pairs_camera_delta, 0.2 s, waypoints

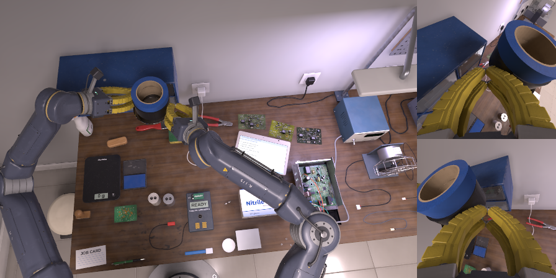R -115 -98 925, -48 -53 70, 85 -6 53, 0. L -247 -139 934, 71 -20 68, 67 49 -56, 0. Camera 1312, 0 -38 -93

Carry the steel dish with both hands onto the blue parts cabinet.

R: position x=-11 y=-36 z=-24 rotation rx=+0.6 ry=+0.0 rz=+2.2 | L: position x=+13 y=-37 z=-19 rotation rx=+0.0 ry=+1.3 rz=+3.2 grip=+1
